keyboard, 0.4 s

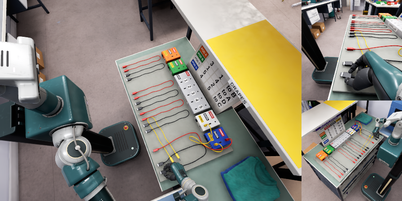R 36 877 -63, -57 82 -7, -11 0 99, 6, tips 17 29 125, 16 56 125, 6 44 69, -10 40 60, -21 40 55. Base. Camera 1723, -5 92 38, 100 5 0

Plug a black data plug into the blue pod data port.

> d3 r18 w2 e1 l2 x6 middle 0 0 -3 ring 0 1 -3 little -1 1 -3
